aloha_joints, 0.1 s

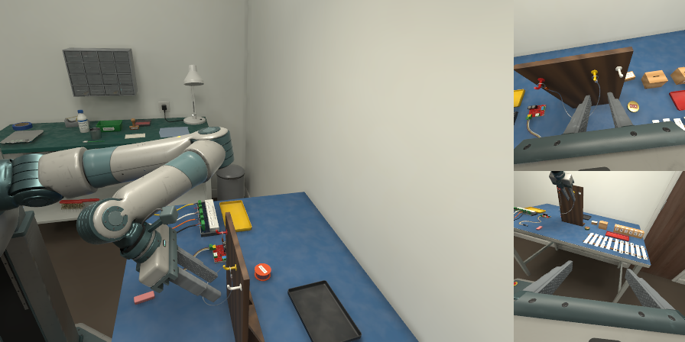R joints 60 23 -35 75 -79 84 -55, 710 -39 199, -4 88 -47, 100 6 1, 128. L joints -37 101 43 135 -112 116 128, 408 583 221, 8 66 -75, 99 -12 0, 40. Torso joints 645. Camera 858 490 723, -82 34 -45, 37 93 3
[-0.650, 1.756, 0.744, 2.361, -1.961, 2.021, 2.234, 0.32, 1.056, 0.398, -0.607, 1.311, -1.374, 1.465, -0.956, 1.00, 0.645]

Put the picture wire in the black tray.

[-0.648, 1.751, 0.743, 2.361, -1.968, 2.021, 2.230, 0.32, 1.056, 0.398, -0.607, 1.311, -1.374, 1.465, -0.956, 1.00, 0.645]
